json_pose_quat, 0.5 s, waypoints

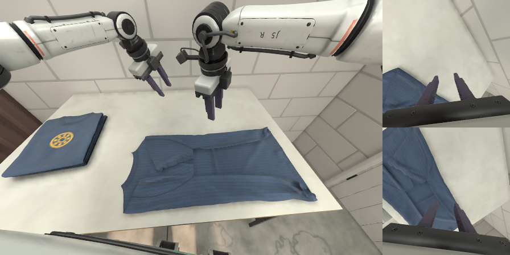R 527 -23 211, 21 -15 -97, 88 -39 25, 49. L 659 205 210, 34 -24 -91, 84 -36 41, 49. Base. Head 8 46. Camera 150 12 503, 69 10 -72, 14 -99 0
{"right": {"position": [0.527, -0.023, 0.211], "rotation": [0.122, 0.834, 0.537, 0.048], "gripper": 0.049}, "left": {"position": [0.659, 0.205, 0.210], "rotation": [0.198, 0.821, 0.529, 0.082], "gripper": 0.049}, "base": [0.000, 0.000, 0.000], "head": [0.141, 0.799]}

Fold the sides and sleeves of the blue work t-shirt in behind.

{"right": {"position": [0.527, -0.024, 0.211], "rotation": [0.121, 0.834, 0.537, 0.049]}, "left": {"position": [0.659, 0.203, 0.210], "rotation": [0.198, 0.823, 0.526, 0.081]}, "base": [0.000, 0.000, 0.063], "head": [0.142, 0.799]}
